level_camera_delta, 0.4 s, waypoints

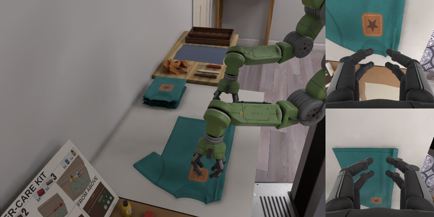R 243 797 1143, -11 99 3, 95 11 -30, 28, tips 18 -22 147, 18 22 147, -18 22 147, -18 -22 147. L 115 796 752, -11 99 4, 95 12 -30, 28, tips 19 22 147, 18 -22 147, -18 -22 146, -18 22 146. Base. Camera 916, -3 57 82, 100 5 0

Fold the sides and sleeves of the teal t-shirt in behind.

R436459521497501488499t500501500i500500500m500500500r500500500 L438459524496500488500t500500500i500500500m500500500r500500500
